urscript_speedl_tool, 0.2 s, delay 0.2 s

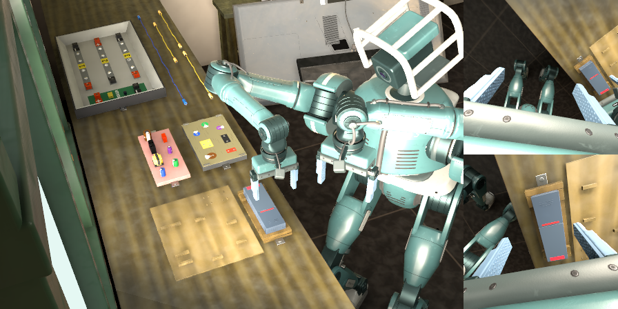R 47 1119 1172, 0 100 0, -94 0 -34, 100. L 200 940 983, 0 100 0, -82 0 57, 110. Base. Camera 1241, -4 64 76, 100 6 0

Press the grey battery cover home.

halt
